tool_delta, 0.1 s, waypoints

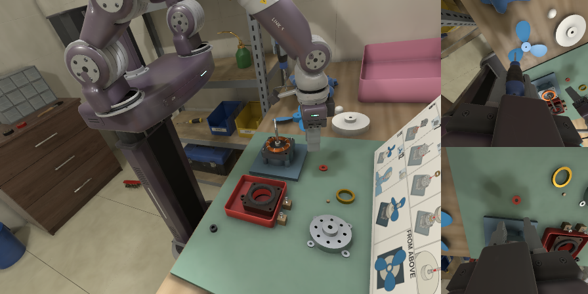R 149 397 504, -1 100 0, -17 0 -99, 34. L 144 240 809, 0 100 0, 41 0 -91, 29. Base. Camera 497, -14 57 81, 97 24 0

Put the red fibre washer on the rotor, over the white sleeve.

R522509535500501491500 L500500500501500501472 B500500500
